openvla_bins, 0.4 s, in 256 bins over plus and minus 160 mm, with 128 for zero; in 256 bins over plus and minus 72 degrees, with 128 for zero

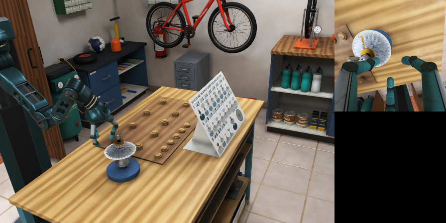R -267 110 1276, 7 89 45, -97 17 -20, 60, tips 0 -37 152, 34 20 153, -34 20 153. Base. Camera 849, -7 -89 -45

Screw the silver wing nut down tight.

147 133 117 128 128 128 106 128 126 129 128 128 128 128 128 128 128 128 128
